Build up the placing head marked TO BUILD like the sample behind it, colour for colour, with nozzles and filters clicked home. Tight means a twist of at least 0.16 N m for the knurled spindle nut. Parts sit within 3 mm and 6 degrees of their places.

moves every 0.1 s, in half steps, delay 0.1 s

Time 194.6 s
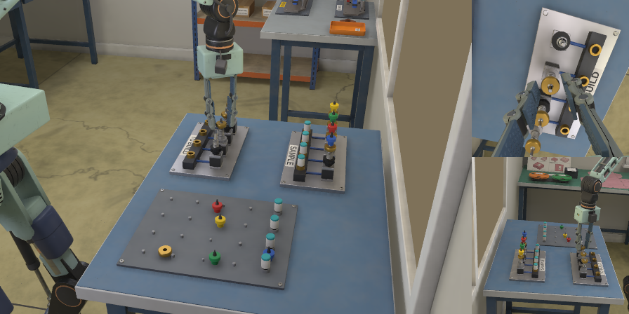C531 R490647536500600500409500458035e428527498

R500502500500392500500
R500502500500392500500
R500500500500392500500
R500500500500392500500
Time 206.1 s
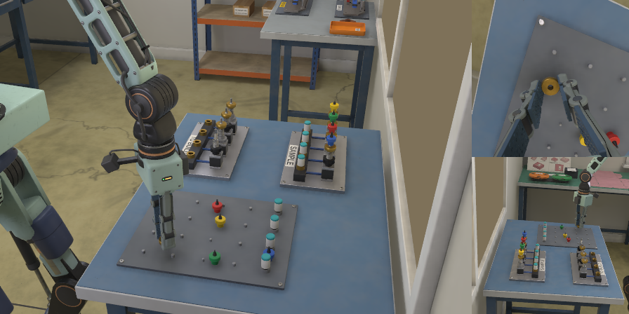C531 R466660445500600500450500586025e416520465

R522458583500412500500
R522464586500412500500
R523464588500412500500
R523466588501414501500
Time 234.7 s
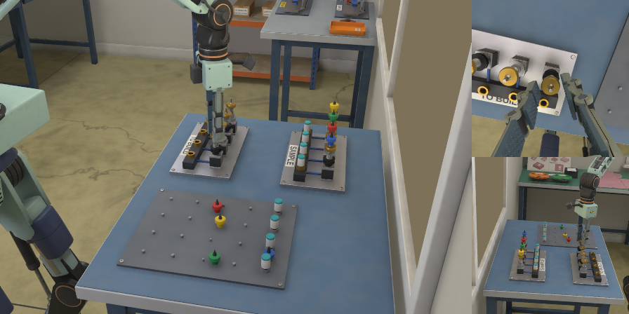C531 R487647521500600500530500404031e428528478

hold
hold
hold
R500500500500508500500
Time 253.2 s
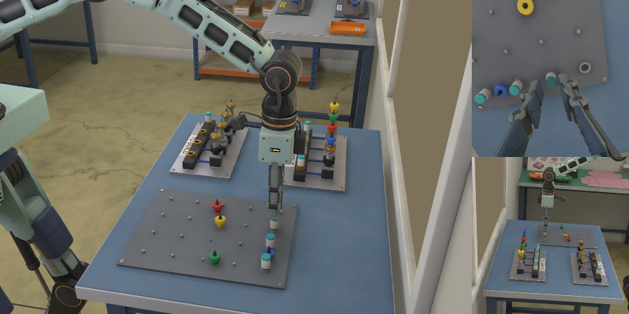C531 R519657460500600500518501598026e442549480

R500526500
R501524499
R500518500e506510506
R500510500
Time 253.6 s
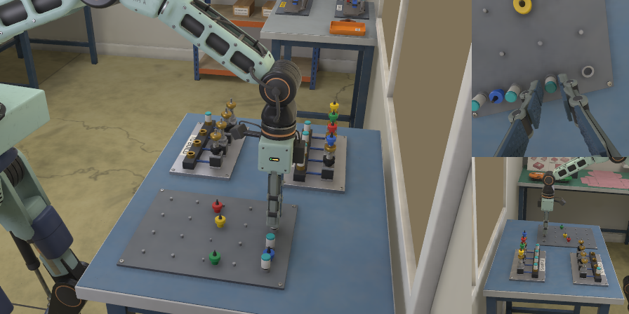C531 R519662460500600500518501598026e443552480

hold
hold
hold
R500500500500500500474
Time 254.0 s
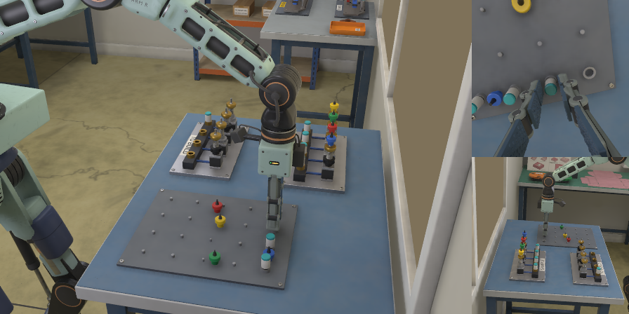C531 R519663460500600500519501598026e444553481

hold
hold
hold
hold
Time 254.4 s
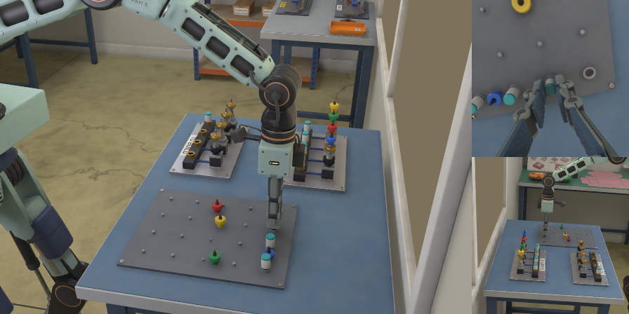C531 R519663460500600500519500598016e444553480

hold
hold
hold
R500478500
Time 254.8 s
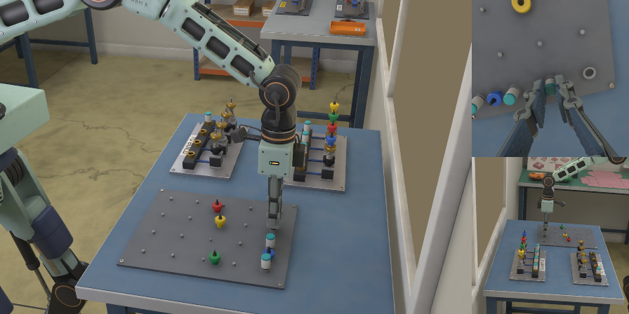C531 R519663460500600500519500598015e444553480

R500454503
R499430504
R496414510
R486406526
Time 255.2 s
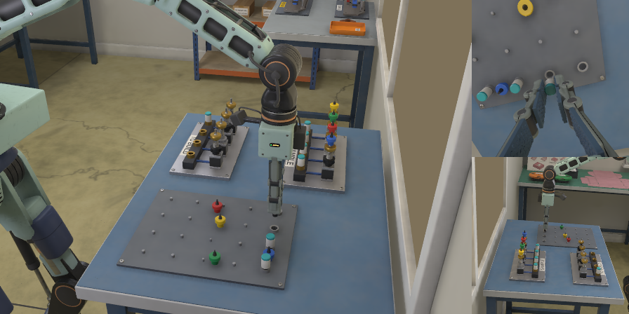C531 R519652461500600499518500598015e442548481

R479410544
R472424562
R465442575
R459456584
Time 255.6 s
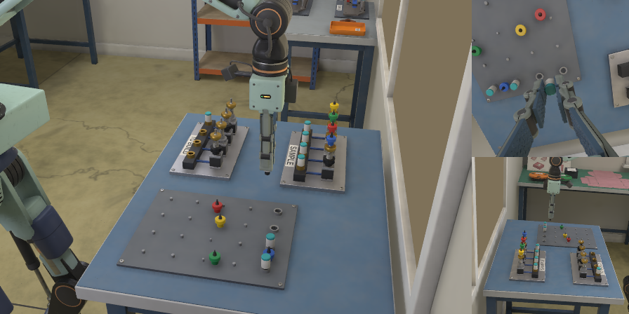C531 R514634472500600499519501598015e434534487

R458466591
R455476594
R457484595
R457492595
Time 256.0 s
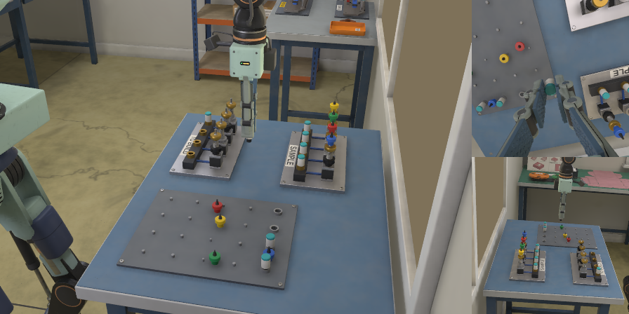C531 R504627492500600499519501598015e425523496

R457498595
R455504596
R455510594
R457516595503500500500
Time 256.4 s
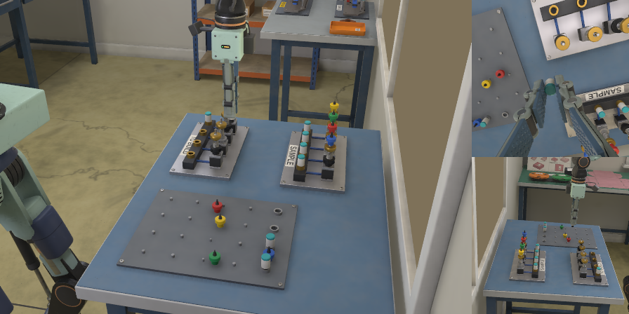C531 R495627513500600499519501598015e418518504

R455522594
R457528592
R460534589
R460544587
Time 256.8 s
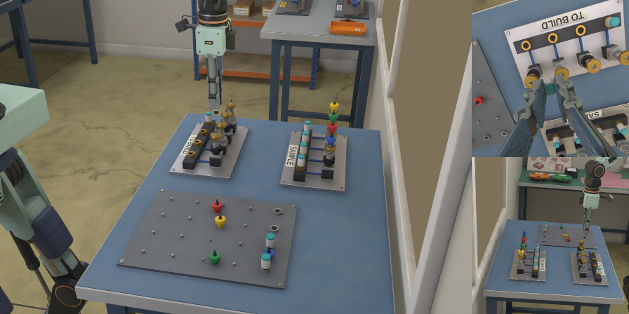C531 R485632534500600500519500598015e413517512

R462552581
R468564569
R473570555e510530544
R483562534
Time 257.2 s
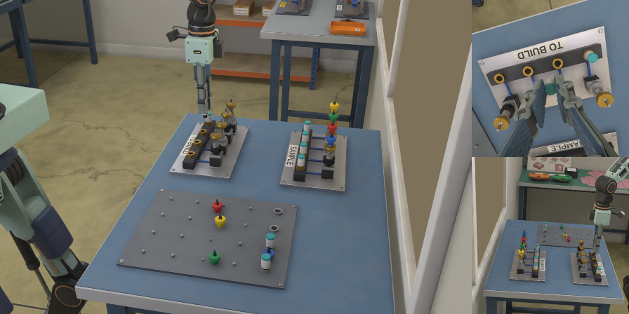C531 R478645550500600499519501598015e414521522

R493544516
R500522503
R500506500
hold
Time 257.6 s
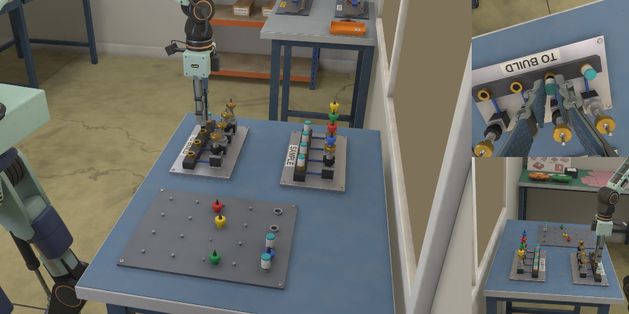C531 R477653553500600500519500598015e416525527

hold
R500506500
R500512500
R500514500
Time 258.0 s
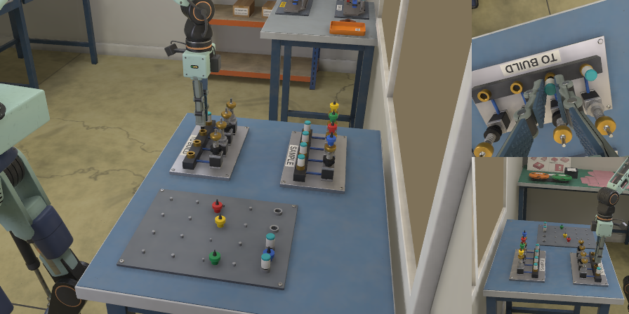C531 R476654553500600500519500598015e416525527

R500512500
R500512500
R500512500
R500514500
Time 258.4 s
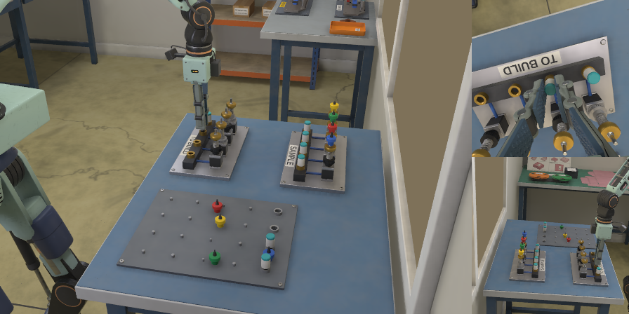C531 R476657553500600500519500598015e417527527

R497514500
R499520501
R499528501
R499532499
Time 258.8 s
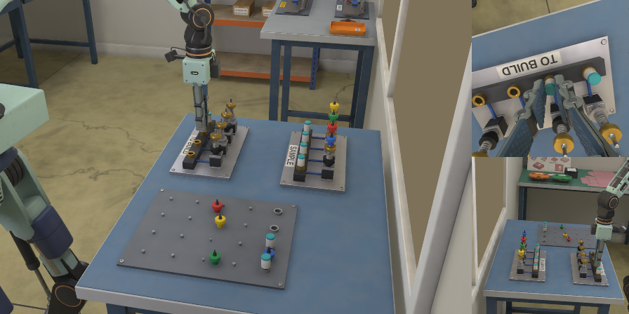C531 R476657553501600500519500598015e418528528

R497534500
hold
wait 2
R497520500
R497506500
